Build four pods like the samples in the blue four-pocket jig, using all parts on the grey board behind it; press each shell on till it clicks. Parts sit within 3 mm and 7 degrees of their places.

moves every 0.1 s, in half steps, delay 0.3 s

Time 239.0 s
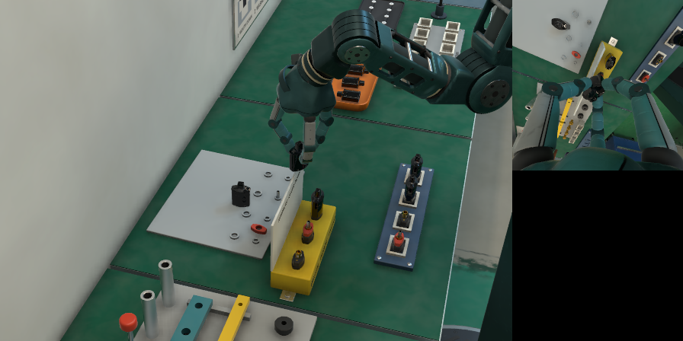C538 R525696514499600500594501467019t500480652i514508651m484509652e598669526

R590534480500464498500t500508497i494497498m511495495
R590544480500464500500t500507497i496497498m509496495
R586552481500464500500m509496496
R581562484500468498500m509496496
R571570486500472498500i495497498m510495496
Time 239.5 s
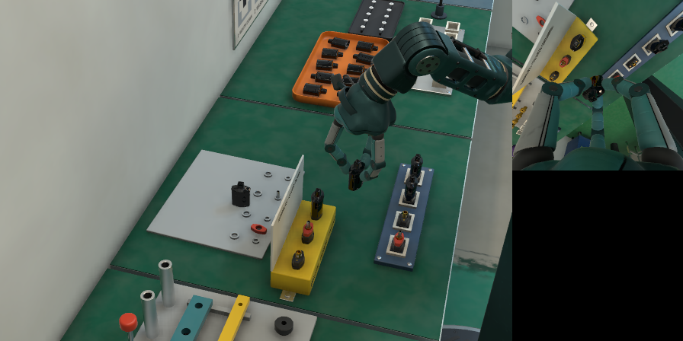C538 R549704508499600501600501500020t500480652i514508652m484509652e623670536

R549572490498480500500t500508497i493496497m511495495
R527568493498488500500t500509496i492496496m513494494
R512554497m513494494
R503536497m513494494
R500518500m512494494
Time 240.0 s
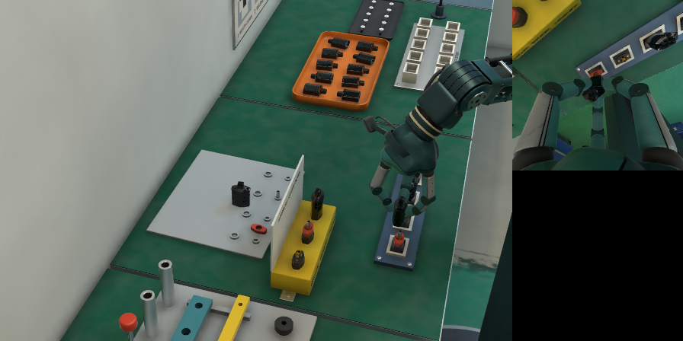C538 R565720505499600501598501521020t500480652i514508652m484509652e635666546

Rm512494494
Ri493496497m513494494
Rm513495494
Rm513495494
Rm513495494
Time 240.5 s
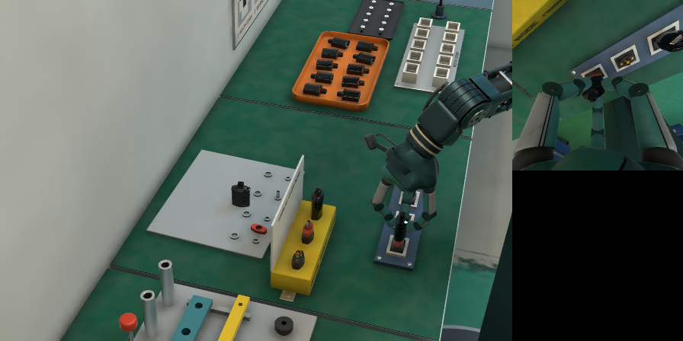C538 R565726505499600500598501522019t500480652i514508651m484509652e636666548

Rm513495494
Rm513495494
Rm513495494
Rm513495494
Rm513495494
R500502498498502500500m513495494
R500504498498504500500m513495494
R500508500498504500500t500510496m513495494
R500508500m513495494
R500510502m513495494
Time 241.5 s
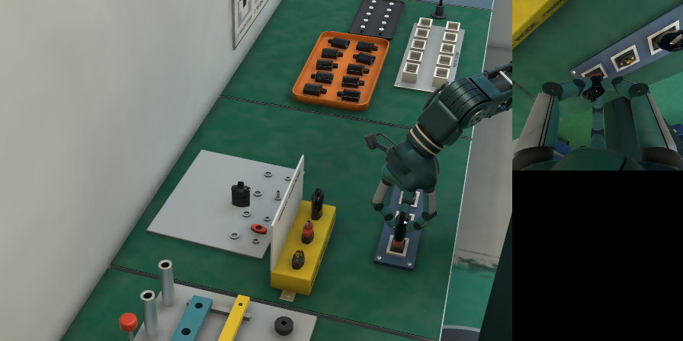C538 R565726505499600500598501521020t500480652i514508652m484509652e637665548

R500510500m513495494
R500510500m513495494
R500508500m513495494
R500510500m513495494
R500510500m513495494
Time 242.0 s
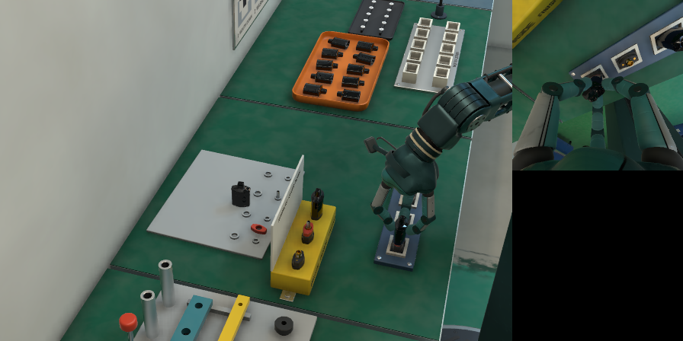C538 R565729505499600499598501520020t500480652i514508652m484509652e637665548

R500510500m513495494
R500508500m513495494
Rm513495494
R500502500m513495494
Rm513495494
